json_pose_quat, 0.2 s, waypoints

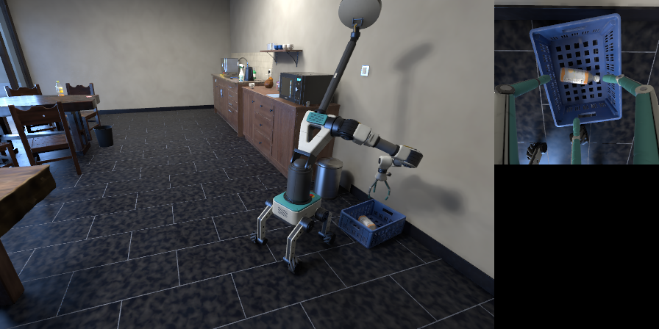R 602 -305 319, 0 0 -100, -79 -61 0, 122, tips 0 -67 199, 58 33 199, -58 34 199. Base. Camera -1274 -912 1314, 61 69 -40, 75 -66 1
{"arm": {"position": [0.602, -0.305, 0.319], "rotation": [0.001, -0.896, 0.443, -0.001], "gripper": 0.122, "thumb": [0.000, -0.067, 0.199], "index": [0.058, 0.033, 0.199], "middle": [-0.058, 0.034, 0.199]}, "base": [0.000, 0.000, 0.000]}

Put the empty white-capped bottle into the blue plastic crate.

{"arm": {"position": [0.603, -0.305, 0.318], "index": [0.059, 0.034, 0.199], "middle": [-0.059, 0.034, 0.199]}}
